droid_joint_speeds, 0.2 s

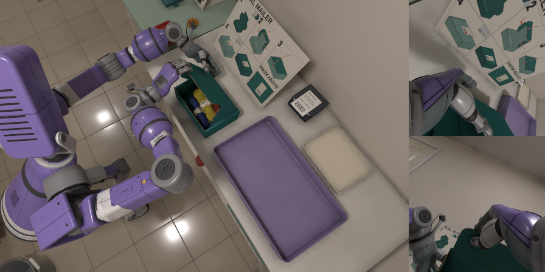R joints 143 15 -107 115 2 -88 114, 597 89 275, 86 22 -46, 47 1 88, 3, tips 15 37 124, 21 55 126, 4 54 125, -13 54 122. L joints 104 24 -39 48 85 -72 77, 730 100 131, 1 -98 -22, -63 -18 75, 96, tips 15 12 123, 21 -102 125, 4 -106 125, -12 -107 122. Torso joints 315. Base. Camera 391 -386 1004, 17 28 -95, 86 -52 0

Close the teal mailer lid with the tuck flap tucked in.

[-0.11, -0.12, -0.38, 0.03, -0.77, -0.38, 0.23, 1.00, 0.000, 0.000, 0.000, 0.000, -0.011, 0.001, 0.000, 0.002, 0.000, -0.001, 0.009, -0.003, 0.00, 0.00, 0.00, -0.01, 0.00, 0.00, 0.00, 0.00, 0.000, 0.000, 0.000, 0.000, 0.000, 0.000, 0.000, 0.000, 0.000, 0.000, 0.000, 0.000, -0.001, 0.000, 0.000, 0.00]
